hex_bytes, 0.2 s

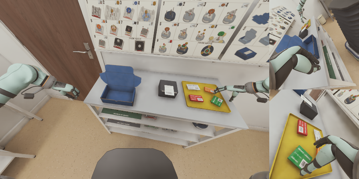R 581 479 349, 0 100 0, -69 0 72, 78, tips 12 -6 105, 18 85 105, 3 84 106. L -340 411 293, 0 100 0, -98 0 -22, 2, tips 13 -32 104, 18 -47 106, 3 -47 105. Base. Head 0 45. Camera 549, 0 76 65, 100 0 0

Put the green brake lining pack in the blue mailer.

7F3807855800800800093800800800800800800800800800800800800800800800F82800800800800800800800800800800800800800800
